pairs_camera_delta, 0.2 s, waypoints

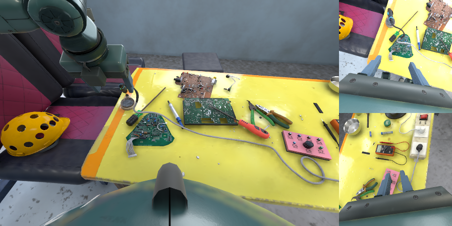R 578 28 402, 54 43 72, 26 73 -63, 26. L -143 -66 390, 0 36 93, 100 0 0, 76. Base. Head 0 48. Camera 1163, 0 -67 -74

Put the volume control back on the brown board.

R: position x=+0 y=+0 z=+0 rotation rx=+0.1 ry=+0.0 rz=+0.0 | L: position x=+0 y=+0 z=+0 | base forward=-14 left=+7 turn_left=+6.0
